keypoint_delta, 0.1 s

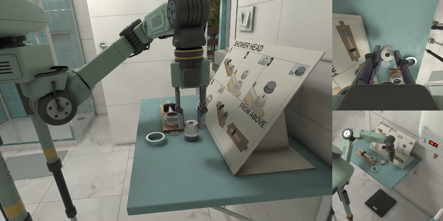R 48 221 464, 1 100 0, -100 1 1, 35. Camera 327, -2 38 92, 100 6 0

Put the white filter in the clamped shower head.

R487501553463500503533499500
